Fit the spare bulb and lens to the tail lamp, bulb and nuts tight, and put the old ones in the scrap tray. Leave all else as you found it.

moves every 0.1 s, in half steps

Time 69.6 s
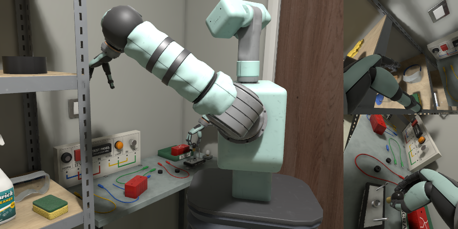C511 R532607623500600500402500482017t512524604i518553605m503554605e606546581 L438519492500600500598500478081t513510603i518411604m503410605e473480412

R475454521500520500500
R469478529500526500500
R458500540502536501500t502513496m501494498
R446512549502544501500t502514496i499492498e453486527
R441518555502546501500t503516495i499491497m501493497
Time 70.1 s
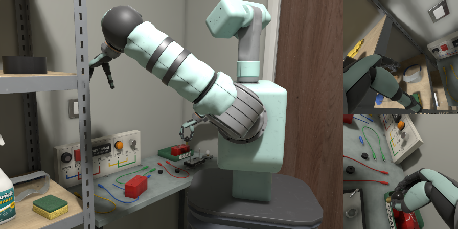C511 R522604632500600500401500511017t512524604i518553605m503554605e598541587 L438519492500600500598500478081t513510603i518411604m503410605e473480412

R439518557502548501500t502518494i498490496m501492497
R438516555502550501500
R441518555502550501500i499490496m500492497
R444522555503548500500t502518494
R446526552503544500500
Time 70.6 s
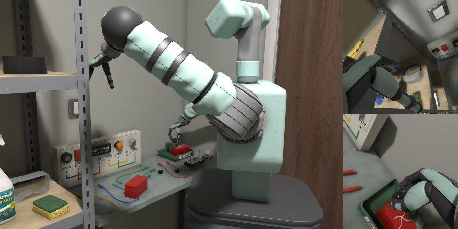C511 R505610648500600499416501554016t513524604i518553605m503554605e579542593 L438519492500600500598500478081t513510603i518411604m503410605e473480412

R455526541502536501500
R469524526502526501500
R483516512503514500500
hold
Rt502514496i499492498m501493498
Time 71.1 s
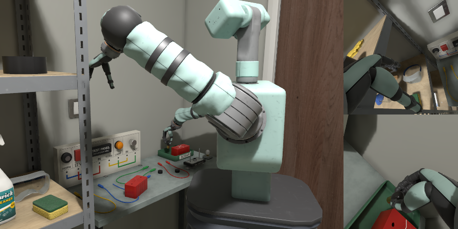C511 R497616655500600500428500570016t513524604i518552605m503554605e567549593 L438519492500600500598500478081t513510603i518411604m503410605e473480412

Rt502512496i499494498m501494498
hold
R499508494i499493498
R499526489
R500538490
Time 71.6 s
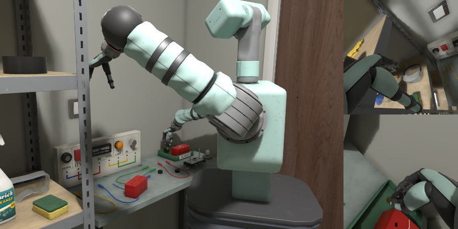C511 R497619654500600500428500570017t514524604i518553605m504554605e567551592 L438519492500600500598500478081t513510603i518411604m503410605e473480412

R502546494
R501540496
R501528496t500511497
R502512497t500505499i500497499m500497499
Rt500499500i500501500m500501500
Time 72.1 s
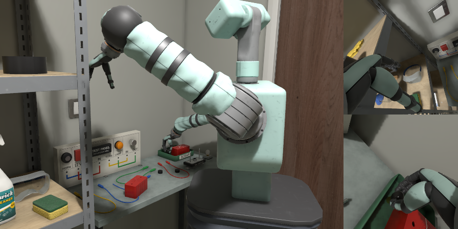C511 R497629653500600500428500570017t514524604i518553605m504554605e563558590 L438519492500600500598500478081t513510603i518411604m503410605e473480412

Rt500499500
Rt500499500i500502500m500502500
Rt500498500i500502500m500502500
Rt500496500i500504500m500504500
R500496497t500495500i500506500m500506500
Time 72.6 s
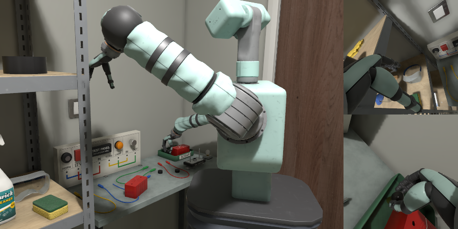C511 R497629653500600500428500570024t513521604i518557605m504557605e563558590 L438519492500600500598500478081t513510603i518411604m503410605e473480412

hold
Rt499498500m500503500
hold
Ri500501500
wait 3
Re497522490
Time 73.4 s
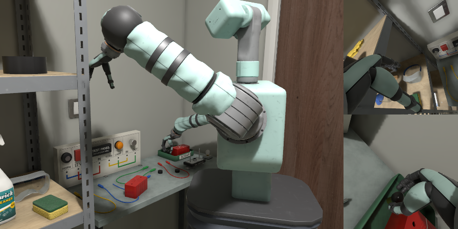C511 R497629653500600500428500570032t513517604i518562605m503562605e563558590 L438519492500600500598500478081t513510603i518411604m503410605e473480412

Re498538483
R502496497e497542482
Re492542481
Re486540479
Re482538478
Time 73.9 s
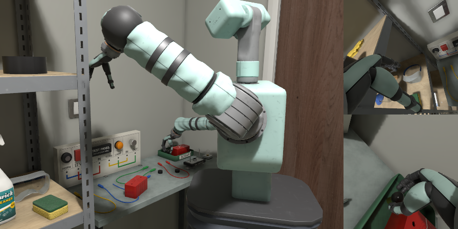C511 R497629653500600500428500570032t513517604i518562605m503562605e563568585 L438519492500600500598500478081t513510603i518411604m503410605e473480412

Re479536478
hold
hold
hold
R502476497
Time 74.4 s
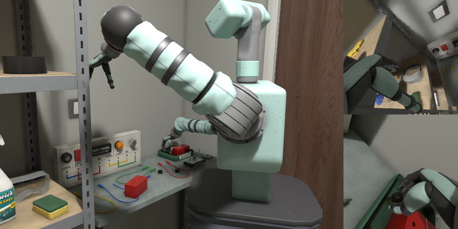C511 R497629653500600500428500570032t513517604i518562605m503562605e560573582 L438519492500600500598500478081t513510603i518411604m503410605e473480412

R504456498
R511452496500504500500e516494502
R521456496500510500500
R544464497500522500500
R564472497500532500500
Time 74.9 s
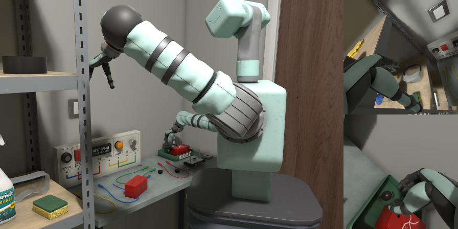C511 R502619653500600500435500576032t513517604i518562605m503562605e568572583 L438519492500600500598500478081t513510603i518411604m503410605e473480412

R578484496500540500500
R585494496500544500500
R589496497500546500500
R589496497500546500500
R588498496500546500500
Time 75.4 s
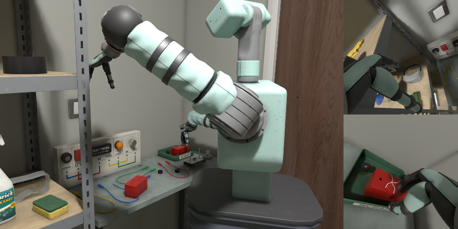C511 R525617654500600500470500596032t513517604i518562605m503562605e585573579 L438519492500600500598500478081t513510603i518411604m503410605e473480412

R588498496500546500500
R588496496500546500500
R589496497498546499500
R587498497498546499500
R579496497501542498500
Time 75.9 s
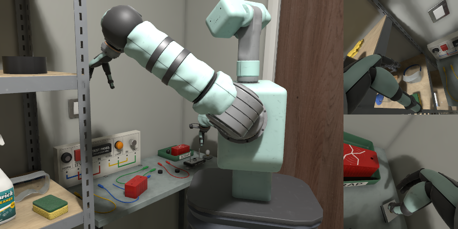C511 R549617654499600500514500599032t513517604i518562605m503562605e594576573 L438519492500600500598500478081t513510603i518411604m503410605e473480412

R562498496501534498500
R541498497500522500500
R521498496498510499500
R507496498498504499500
R501496498
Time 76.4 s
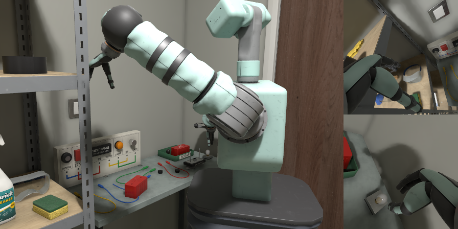C511 R558617654500600500532500595032t513517604i518562605m503562605e596577571 L438519492500600500598500478081t513510603i518411604m503410605e473480412

hold
R500500497
R496512499
R490526500
R489532501
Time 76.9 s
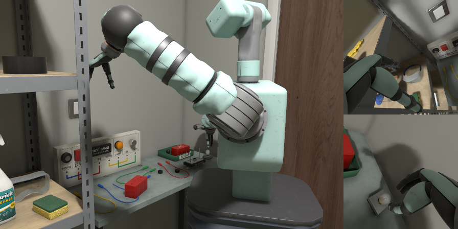C511 R557620654500600500532500595032t513517604i518562605m503562605e594578571 L438519492500600500598500478081t513510603i518411604m503410605e473480412

R492534501t500502500i500498500m500497500
R497530500t500508500i500492500m500492500
R500524497t500501500i500498500m500499500
R502512497t501508499i500495499m500498499
R502502497t500502500i500497500m500496500
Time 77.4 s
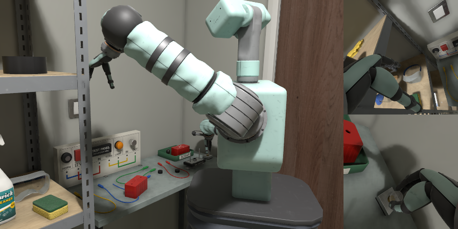C511 R556628655500600500532500595024t513521604i518558605m503559605e591580571 L438519492500600500598500478081t513510603i518411604m503410605e473480412

Rt500503500i500496500m500495500
Rt500497500i500502500
Rt500502500i500499500m500500499
Rt501511497i500494498m500498499
R501494498t501513497
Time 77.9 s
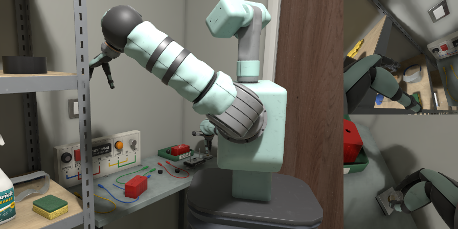C511 R556629655500600500532500595020t513523604i518555605m503555605e591580571 L438519492500600500598500478081t513510603i518411604m503410605e473480412

R500476497t501509498
R501456496500496500500t501510498i499494499m500497499
R497446490500486500500t501512497i499492498m500496499
R491444483500472500500
R484444472502454501500t501513496i500490497m500494498
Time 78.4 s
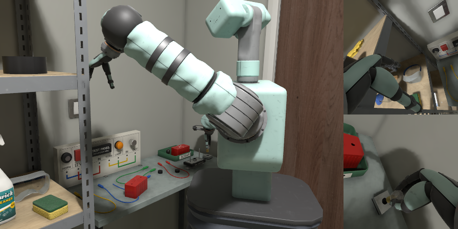C511 R555619653500600500521500598018t513525604i518555605m503555605e596577571 L438519492500600500598500478081t513510603i518411604m503410605e473480412

R480446464500442500500t501515495i500488497
R477454461500434500500t501517494i499487496m501493498
R476464460500430500500t501518494
R476466460500428500500
R474468459499428502500
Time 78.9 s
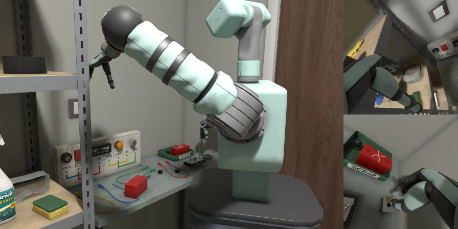C511 R548607643501600501461500592017t513525604i517554605m504554605e609569568 L438519492500600500598500478081t513510603i518411604m503410605e473480412

R474470459499428502500
R474470459499426502500
R475478457499426502500
R475484457499426502500e494494511
R474492459500426500500e484502513
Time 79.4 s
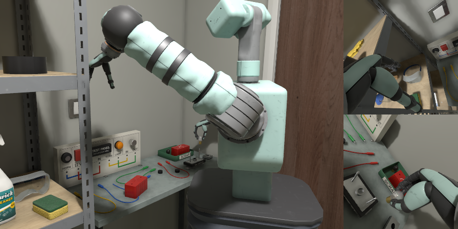C511 R541602632500600501411500546017t513525604i517554605m504554605e613562570 L438519492500600500598500478081t513510603i518411604m503410605e473480412

R474498459500426500500e478502518
R476508460499428502500e473504522
R476516463497434500500e468508521
R480518471500448500500
R488514480500466500500
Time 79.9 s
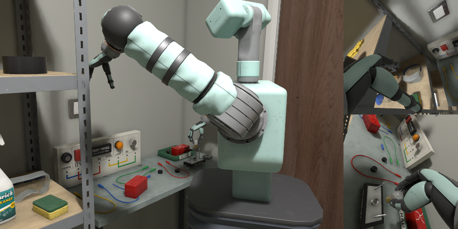C511 R535605622500600501401500486017t513525604i517554605m504554605e606564574 L438519492500600500598500478081t513510603i518411604m503410605e473480412

R496506486500482500500
hold
hold
hold
R502516497
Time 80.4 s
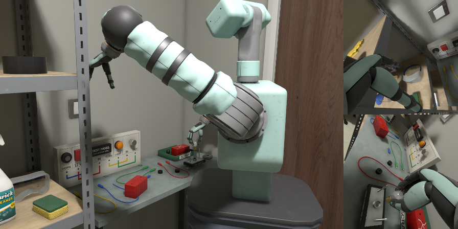C511 R534606621500600501403500478017t513525604i517554605m504554605e605564575 L438519492500600500598500478081t513510603i518411604m503410605e473480412

R504536498
R502546497
R502546497
R502534497500500500500
R502524497
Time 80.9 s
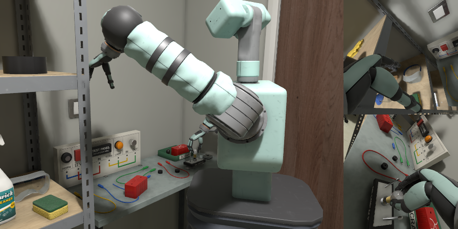C511 R535618621500600500403500478017t513525604i517554605m504554605e602570572 L438519492500600500598500478081t513510603i518411604m503410605e473480412

R501518498
R501516498
hold
R502500497
hold
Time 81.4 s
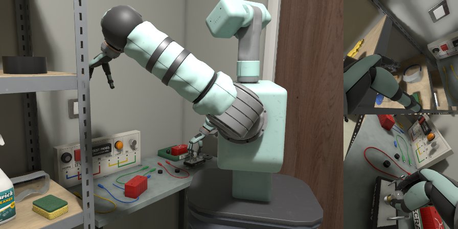C511 R534621621500600500403500478017t513525604i517554605m504554605e601572572 L438519492500600500598500478081t513510603i518411604m503410605e473480412

hold
R501500498500538500500
R501500498500574500500e535518459
R500500497500586500500
R500500497500588500500e524522457
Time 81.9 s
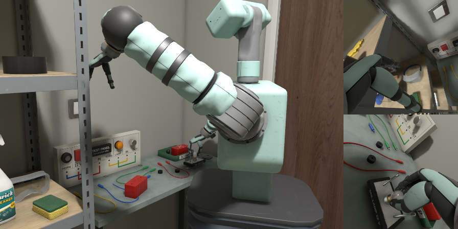C511 R534622620501600500404501529017t513525604i517554605m504554605e607574566 L438519492500600500598500478081t513510603i518411604m503410605e473480412

R500500497502588501500
R498500499502588501500e492542458
R498500499499588502500
R500498500499590502500e452562461
R500498500502590501500
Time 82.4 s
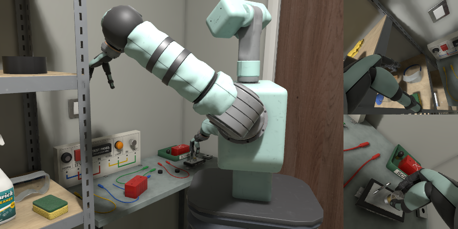C511 R534622621500600499456500590017t512525604i517554605m504554605e603586555 L438519492500600500598500478081t513510603i518411604m503410605e473480412

R500498500503590500500
R500498500501590498500
R500498500500584500500t504519493
R501494498500552500500
R504490498501520498500
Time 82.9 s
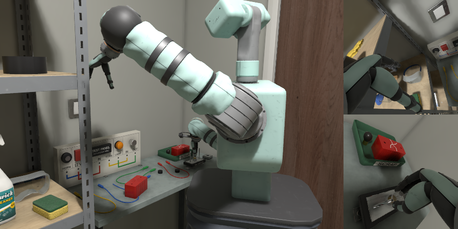C511 R533622621499600500518500598016t506525603i518553605m504556606e581599548 L438520492500600500598500478081t513510603i518411604m503410605e473480413

Rt511519494i499490497m500491496
hold
Rt513520494i499491497
hold
Rt510515496i499493498m500494498
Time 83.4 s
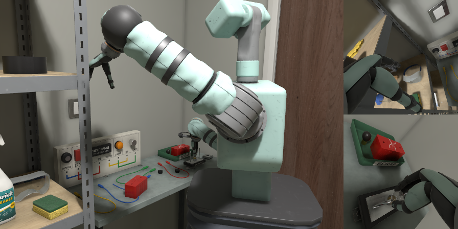C511 R533621621500600500519500598016t511525604i519553605m504556606e580600547 L438519492500600500598500478081t513510603i518411604m503410605e473480412

Rt503505499i499497499m500498499
Rt494499499i500501500m501500500
Rt494498500i500501500m500501500
Rt495498500i500502500m500501500
R504494498t497498500i500502500m500502500
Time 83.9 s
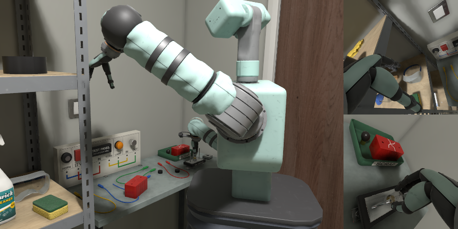C511 R534621621500600500520500598022t507522604i519555605m504557606e580600547 L438519492500600500598500478081t513510603i518411604m503410605e473480412

Rt500495500i500506500m500505500
Rt503494500i499508500
Rt504495500i499505500m499503499
Rt504498500
R501492498t503499500
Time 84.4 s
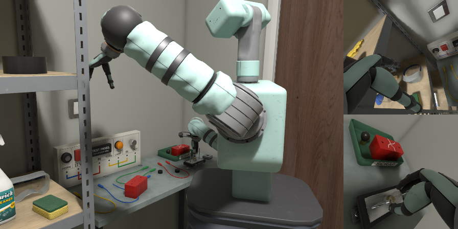C511 R534621621500600500520500598033t511517604i518562605m503562605e580600547 L438519492500600500598500478081t513510603i518411604m503410605e473480412

R502476497t502500500
R502458497
R500448497
R497448495500498500500t501497500i500503500m500503500
R487458482500492500500t501491500i500509500m500509500e483502505
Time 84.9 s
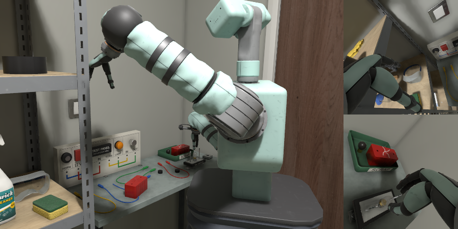C511 R533610620500600500518500598035t512515604i518563605m503563605e575600549 L438519492500600500598500478081t513510603i518411604m503410605e473480412

R475472467500484500500t500486500i500514500m500514500e491504498
R459484449500476500500t500483500i500517500m500517500e493508487
R444492435500468500500t500486500i500513500m500513500e493510479
R436496426500464500500e495508478
R435500425500464500500e496506479
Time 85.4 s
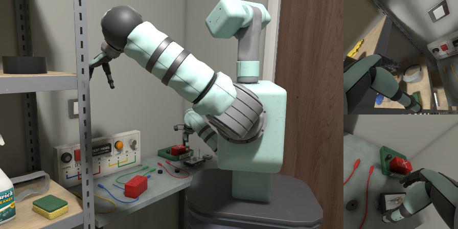C511 R519608604500600501491499600073t513496604i518583606m503582605e573602545 L438519492500600500598500478081t513510603i518411604m503410605e473480412

R435504425500464500500t500499500e497506482
R436506426499464502500e497504488
R436508426497464500500e495504491
R436508426497462500500e493502492
R436510423499462502500e491502495
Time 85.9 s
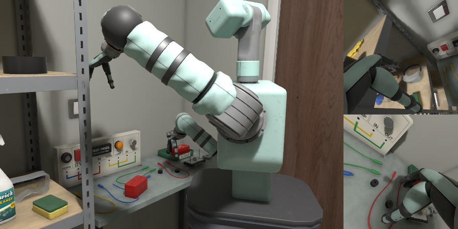C511 R502610584500600500458500591074t513496604i518583606m503582605e572603541 L438519492500600500598500478081t513510603i518411604m503410605e473480413

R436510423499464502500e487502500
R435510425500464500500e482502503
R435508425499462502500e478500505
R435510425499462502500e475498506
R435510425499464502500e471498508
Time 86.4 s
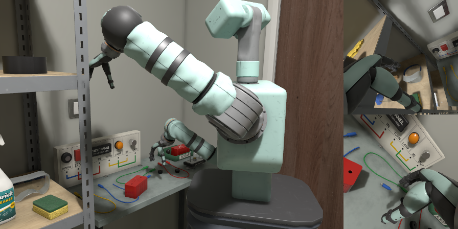C511 R484613564500600501430499571074t513496604i518583606m503582605e567604542 L438519492500600500598500478081t513510603i518411604m503410605e473480413

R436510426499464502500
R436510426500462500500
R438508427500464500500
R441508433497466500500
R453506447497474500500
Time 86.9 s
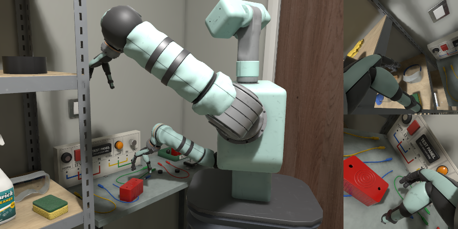C511 R468616545501600501411500545074t513496604i518583606m503582605e556603543 L438519492500600500598500478081t513510603i518411604m503410605e473480413

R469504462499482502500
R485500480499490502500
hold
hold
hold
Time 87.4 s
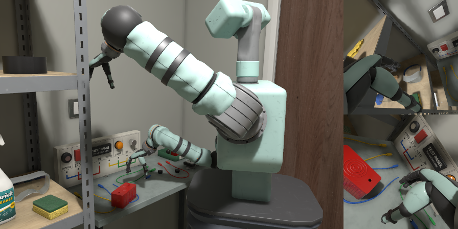C511 R465617542500600500408500540074t513496604i518583606m503582605e553602543 L438519492500600500598500478081t513510603i518411604m503410605e473480412

R501498498
hold
R501498498
R501498498
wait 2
R492498478
R479498455e472500483
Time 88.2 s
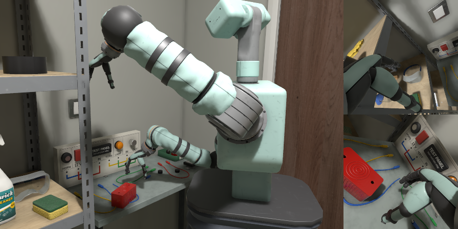C511 R463617539500600500408500540074t513496604i518583606m503582605e552603542 L438519492500600500598500478081t513510603i518411604m503410605e473480412

R468496431500498500500
R461496418e450498470
R465496426500498500500e453492488
R476496447e465490503
R491496473e482492506
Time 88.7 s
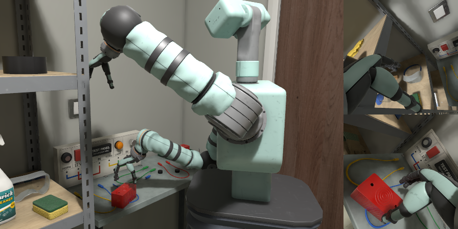C511 R455617521500600500408500539074t513496604i518583606m503582605e541601537 L438519492500600500598500478081t513510603i518411604m503410605e473480412

hold
hold
hold
R501498498
hold
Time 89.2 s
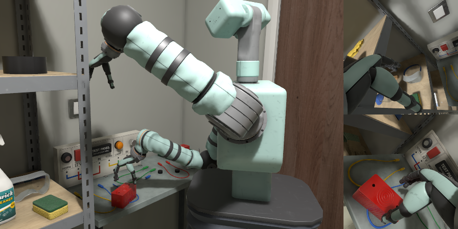C511 R455617521500600500408500538074t513496604i518583606m503582605e541601537 L438519492500600500598500478081t513510603i518411604m503410605e473480412

R498506496
R496520489
R496530486t500506500i500495500m500494500
R496532489t500512500i500490500m500488500
R498532493t500512500i500489500m500488500
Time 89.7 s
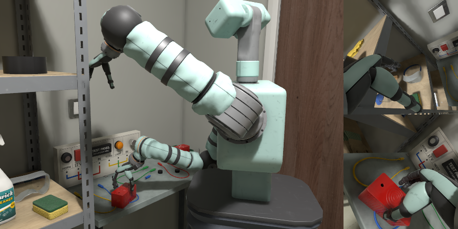C511 R453624519500600500408500538059t513503605i518576606m503575605e541601537 L438519492500600500598500478081t513510603i518411604m503410605e473480412

R501530496t500505500i500491500m500495500
R501522498t500505500i500497500m500496500
Rt500501500i500501500m501500500
Rt500510500i500496500m500497500
Rt501520498i500489499m500494499
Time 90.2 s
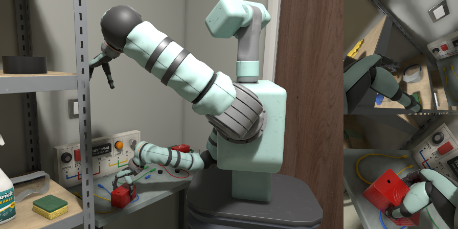C511 R453629519500600500408500538051t513507605i518571606m504572605e542601538 L438519492500600500598500478081t513510603i518411604m503410605e473480412

Rt502526496i499484498m500491499
hold
Rt502525495i499483497m500489498
Ri500483498
hold
R503496500
Rt501523496i500486498m500491498
